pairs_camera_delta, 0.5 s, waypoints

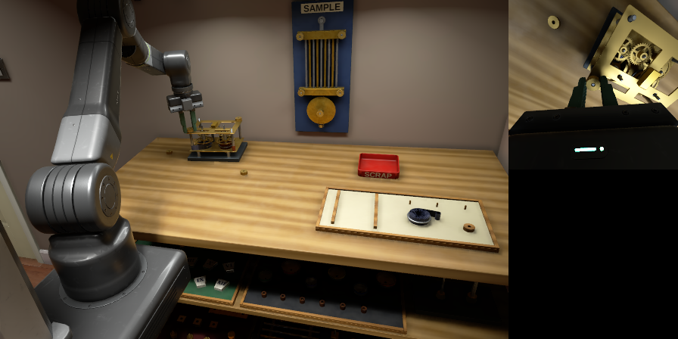R -223 -142 1301, 8 88 47, 93 -24 29, 22. Base. Camera 592, -8 -88 -47

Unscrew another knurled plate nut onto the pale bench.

position x=+0 y=+0 z=+0 rotation rx=-5.5 ry=-58.8 rz=-31.7 grip=-22 | base forward=+0 left=+0 turn_left=+0.0
